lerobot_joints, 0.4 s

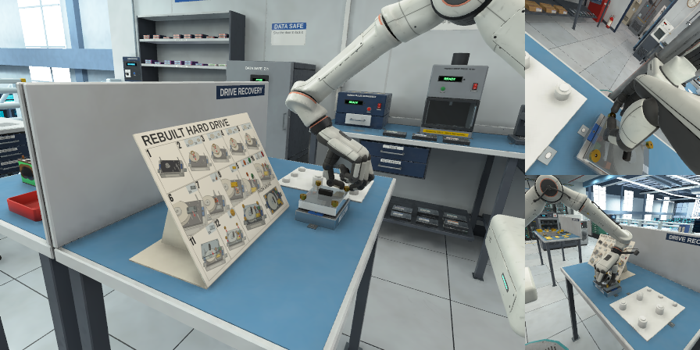R joints 17 43 85 -49 108 127, 513 -217 53, -4 -1 -100, -99 -11 4, 1, tips 24 50 154, 25 84 157, 9 62 105, -14 57 93, -30 55 84. Torso joints 590. Base. Camera 341 657 369, 43 -85 -31, -88 -47 4
{"j1.pos": 17.0, "j2.pos": 42.6, "j3.pos": 84.9, "j4.pos": -49.1, "j5.pos": 108.4, "j6.pos": 127.3, "grip.pos": 1, "thumb_x.pos": 24.5, "thumb_y.pos": 50.4, "thumb_z.pos": 154.3, "index_x.pos": 25.3, "index_y.pos": 84.3, "index_z.pos": 156.6, "middle_x.pos": 9.1, "middle_y.pos": 61.6, "middle_z.pos": 104.7, "ring_x.pos": -13.8, "ring_y.pos": 57.0, "ring_z.pos": 93.3, "little_x.pos": -30.4, "little_y.pos": 55.3, "little_z.pos": 84.1, "t1.pos": 590.3, "forward.pos": 0.0, "left.pos": 0.0, "turn_left.pos": 0.0}

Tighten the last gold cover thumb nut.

{"j1.pos": 21.6, "j2.pos": 45.3, "j3.pos": 79.9, "j4.pos": -41.5, "j5.pos": 114.0, "j6.pos": 137.2, "grip.pos": 0, "thumb_x.pos": 28.2, "thumb_y.pos": 79.1, "thumb_z.pos": 138.7, "index_x.pos": 31.5, "index_y.pos": 55.0, "index_z.pos": 139.0, "middle_x.pos": 9.2, "middle_y.pos": 61.7, "middle_z.pos": 96.9, "ring_x.pos": -13.7, "ring_y.pos": 57.0, "ring_z.pos": 86.2, "little_x.pos": -29.1, "little_y.pos": 56.6, "little_z.pos": 78.8, "t1.pos": 590.3, "forward.pos": 0.0, "left.pos": 0.0, "turn_left.pos": 0.0}
